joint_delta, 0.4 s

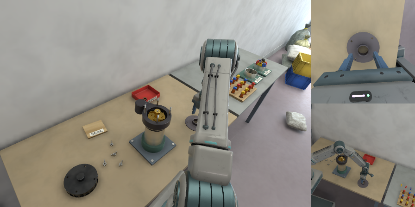R joints 58 57 -11 83 15 42 22, 309 -537 843, 1 1 -100, -99 13 0, 60. Torso joints 579. Base. Camera 65 210 1529, 45 -61 -65, -75 -66 10

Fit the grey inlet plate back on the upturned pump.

R504512507494494493479500 B500500500
